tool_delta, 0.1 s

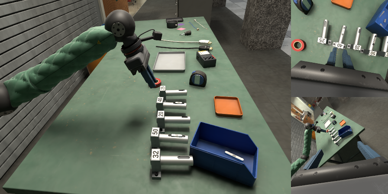R 56 107 -78, 19 48 86, 82 40 -41, 110. L -5 319 542, 39 92 -3, -14 3 -99, 20. Camera 454, -5 57 82, 100 9 0

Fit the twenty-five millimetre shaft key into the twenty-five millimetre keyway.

R500500500500500500500 L526502536497490502500
